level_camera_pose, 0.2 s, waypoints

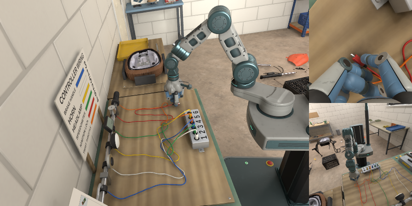R 24 768 1004, -1 100 0, -99 0 -14, 0, tips 0 19 132, 13 0 159, 0 -19 97, -14 0 159. Base. Camera 790, -7 60 80, 99 12 0
R506692501499600500401500486000t500500500i500500500m500500500r500500500 B500500500

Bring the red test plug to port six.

R506689501t500506494i488500494m500496500r512500494
